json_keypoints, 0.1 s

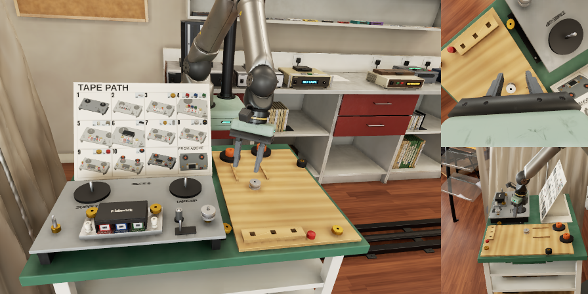R 585 89 118, 19 -13 -97, -50 -87 2, 47. Base. Camera 1234 -108 509, -88 17 -45, 16 99 5
{"arm": {"points": [561.6, 104.4, 234.4, 601.4, 117.7, 117.1, 567.9, 59.3, 118.4]}, "base": [0.0, 0.0, 0.000]}

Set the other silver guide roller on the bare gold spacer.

{"arm": {"points": [521.3, 141.6, 217.3, 568.1, 149.6, 102.1, 531.5, 93.0, 103.0]}, "base": [0.0, -0.1, 0.000]}
